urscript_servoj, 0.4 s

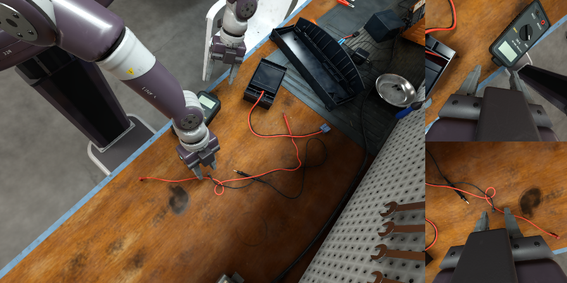R joints -31 72 11 61 -34 24 72, 567 51 81, 34 -7 -94, -19 -98 0, 36. L joints 30 30 67 61 34 34 -106, 397 305 100, 6 -32 -94, -72 -67 18, 66. Torso joints 938. Camera 672 -90 693, -22 33 -92, 74 66 6
servoj([-0.5336, 1.2648, 0.1954, 1.0600, -0.5993, 0.4195, 1.2539]) # right
rq_move(157) # right
servoj([0.5263, 0.5203, 1.1615, 1.0562, 0.5857, 0.5986, -1.8470]) # left
rq_move(76) # left
set_torso([0.938])

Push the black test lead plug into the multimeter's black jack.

servoj([-0.5505, 1.2989, 0.2081, 1.0222, -0.6648, 0.3897, 1.2745]) # right
servoj([0.5450, 0.6276, 1.2303, 0.8766, 0.5707, 0.6228, -2.4101]) # left
